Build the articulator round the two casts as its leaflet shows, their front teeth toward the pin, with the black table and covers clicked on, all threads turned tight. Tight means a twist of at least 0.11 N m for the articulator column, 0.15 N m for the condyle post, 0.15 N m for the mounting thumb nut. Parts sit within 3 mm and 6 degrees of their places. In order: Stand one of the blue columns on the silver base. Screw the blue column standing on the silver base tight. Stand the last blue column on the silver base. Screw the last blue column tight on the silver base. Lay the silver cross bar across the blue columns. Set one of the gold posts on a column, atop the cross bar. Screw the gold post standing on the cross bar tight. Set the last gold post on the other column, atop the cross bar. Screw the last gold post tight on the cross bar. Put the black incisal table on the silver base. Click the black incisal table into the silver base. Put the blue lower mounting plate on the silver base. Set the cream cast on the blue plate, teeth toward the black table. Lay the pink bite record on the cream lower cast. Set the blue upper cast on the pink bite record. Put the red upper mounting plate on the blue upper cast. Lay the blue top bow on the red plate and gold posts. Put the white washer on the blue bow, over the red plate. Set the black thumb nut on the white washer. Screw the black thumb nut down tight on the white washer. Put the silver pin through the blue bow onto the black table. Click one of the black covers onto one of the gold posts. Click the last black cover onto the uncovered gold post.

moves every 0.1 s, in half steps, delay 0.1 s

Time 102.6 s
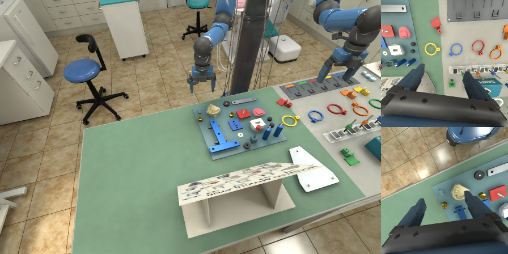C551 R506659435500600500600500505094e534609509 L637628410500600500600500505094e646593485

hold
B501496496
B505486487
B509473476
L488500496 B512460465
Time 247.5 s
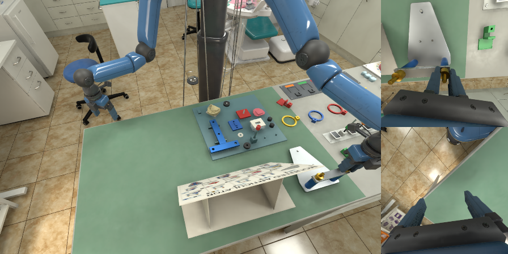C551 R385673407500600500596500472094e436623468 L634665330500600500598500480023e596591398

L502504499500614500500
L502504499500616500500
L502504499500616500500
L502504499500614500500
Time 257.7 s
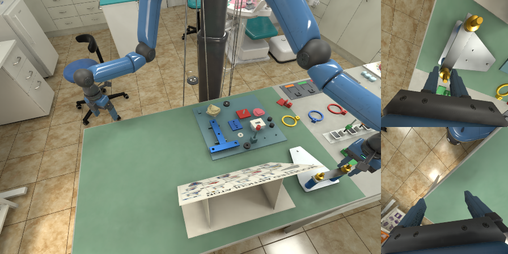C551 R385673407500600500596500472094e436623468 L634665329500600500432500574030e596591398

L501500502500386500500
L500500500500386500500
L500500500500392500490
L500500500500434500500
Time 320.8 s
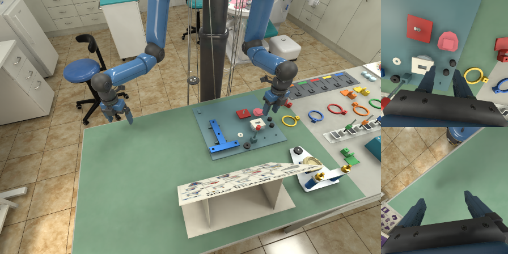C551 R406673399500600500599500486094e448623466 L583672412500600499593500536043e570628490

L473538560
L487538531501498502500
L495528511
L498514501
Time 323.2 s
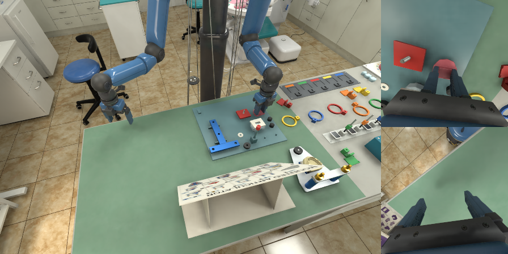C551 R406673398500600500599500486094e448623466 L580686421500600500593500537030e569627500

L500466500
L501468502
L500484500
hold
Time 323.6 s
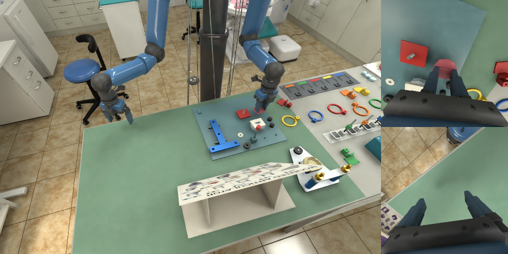C551 R406673398500600500599500486094e448623466 L580680421500600500593500537030e569627500

L500500500
L500500500500500500504
hold
L502492496
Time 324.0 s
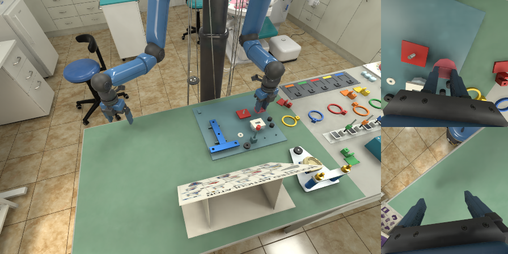C551 R406673398500600500599500486094e448623466 L580680421500600500593500537030e569627499

L505478489499502498500
L514462468
L529446436497502499500
L539452409497504499500
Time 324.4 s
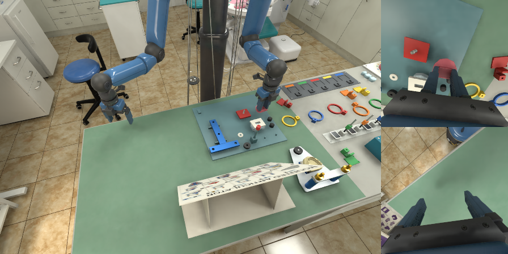C551 R406673399500600500599500486094e448623466 L583674415500600499593500536030e570628491

L546476395
L549492388497504499500
L551496387496504498500
L550498390496504498500
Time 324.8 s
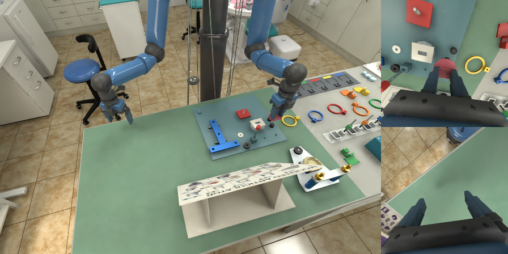C551 R406673398500600500599500486094e448623466 L593669392500600498594500533030e575628466

L550498390494504499500
L549498388494504499500
L548500386494506499500
L549500388495506496500
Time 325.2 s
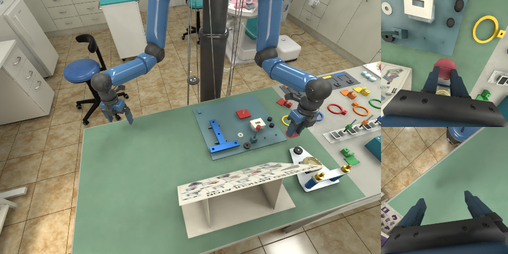C551 R406673399500600500599500486094e448623466 L605668367501600495595501530030e583621443

L548498391495504496500
L540498407494502499500
L530498431
L518502459497502499500
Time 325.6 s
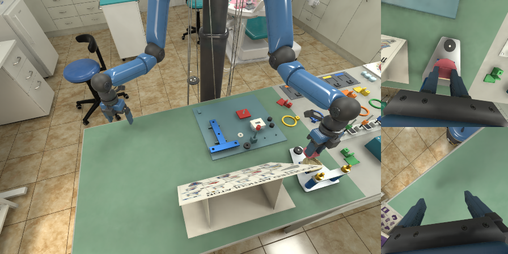C551 R406673398500600500599500486094e448623466 L615668345502600493596500528030e590609424

L507508483
L501510497
hold
hold
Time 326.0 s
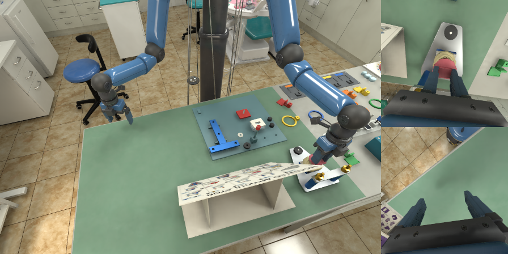C551 R406673398500600500599500486094e448623466 L616670341502600492596500527030e590607422

hold
L500508500508500502500
L502514499517500503500
L502510499512500504500
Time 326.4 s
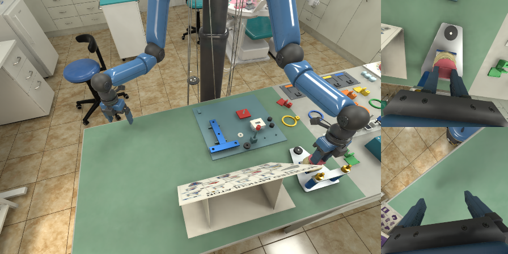C551 R406673399500600500599500486094e448623466 L616671341501600496596500527030e592603418

L500504500
L498504501
L499506503
L501506502
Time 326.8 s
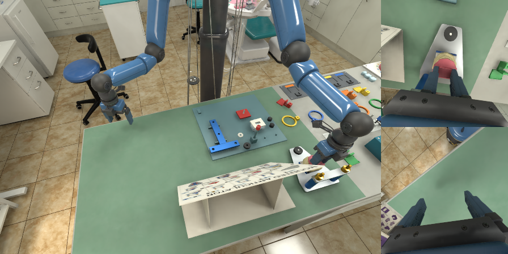C551 R406673398500600500599500486094e448623466 L616673341500600500596500527030e592601416

L500506500
L500506500
L500508500
hold
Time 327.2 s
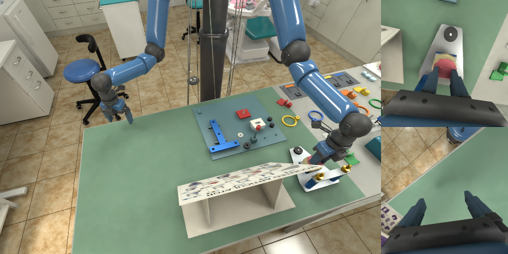C551 R406673399500600500599500486094e448623466 L617674341500600500596500527030e592601416

hold
L500506500500500500510
L500506500500500500508
hold
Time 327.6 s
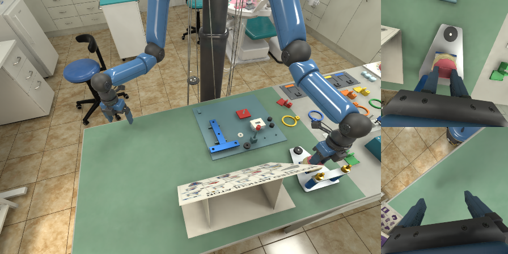C551 R406673399500600500599500486094e448623466 L617674341500600500596500527030e592600415

hold
L500498500
L500486500
L498472501500500500535
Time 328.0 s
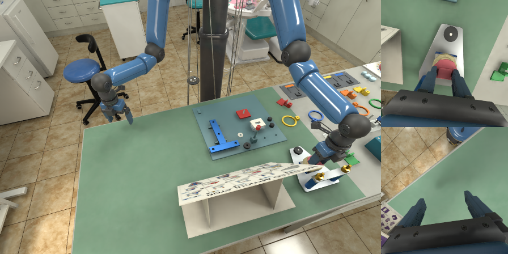C551 R406673398500600500599500486094e448623466 L617673341500600500596500527038e592601416

L495462506
L489460515
L471474539
L452492565500498500500
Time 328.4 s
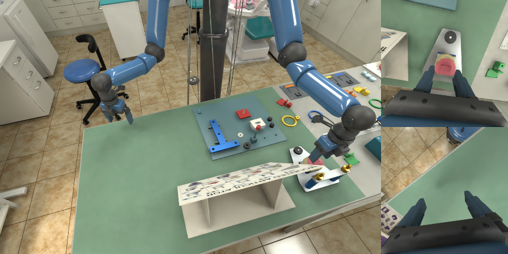C551 R406673398500600500599500486094e448623466 L613666345500600500596500527062e590607422

L436500583
L430500595
L426502600500498500500
L426502600
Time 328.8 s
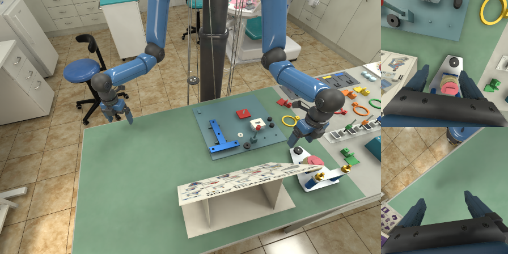C551 R406673398500600500599500486094e448623466 L598666365501600499596500528073e580621442

L426502597503498501500
L426504597
L426504597
L432508591501498502500
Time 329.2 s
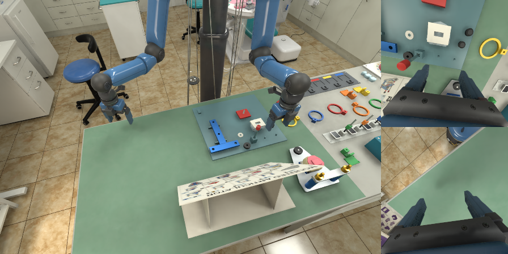C551 R406673398500600500599500486094e448623466 L582666386501600499596499529073e573628463

L445526572
L462542551
L482540527
L494528509
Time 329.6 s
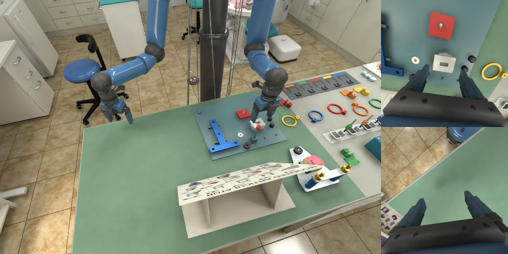C551 R406673399500600500599500486094e448623466 L573673398500600500595500530073e572629476

L498514501
hold
L500500500
hold
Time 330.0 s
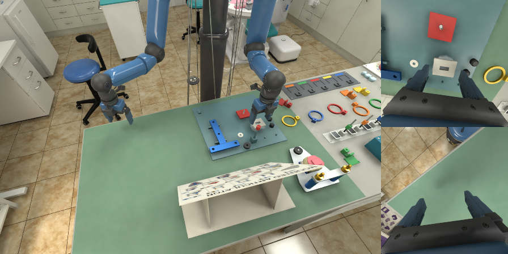C551 R406673398500600500599500486094e448623466 L573675398500600500595500530073e572629477

L500502500
L498520501500498500500
L498538501
L499530503
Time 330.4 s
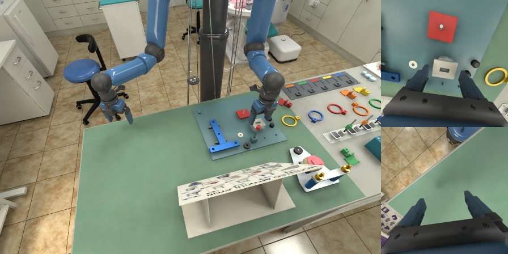C551 R406673398500600500599500486094e448623466 L572679398500600500595500531073e572629477

L501514502
L500506500
hold
hold
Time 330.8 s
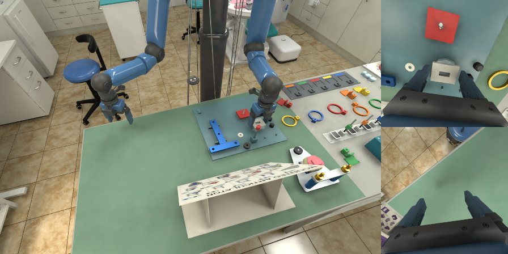C551 R406673398500600500599500486094e448623466 L572681398500600500595500531073e572629478

L500498500500500500480
hold
hold
hold
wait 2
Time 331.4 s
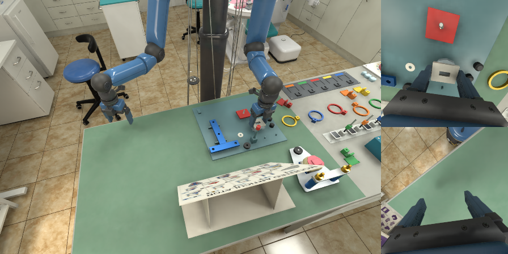C551 R406673398500600500599500486094e448623466 L572681398500600500595500531060e572629478

hold
L500494500500500500492
L500488500
L500474500
L501464502
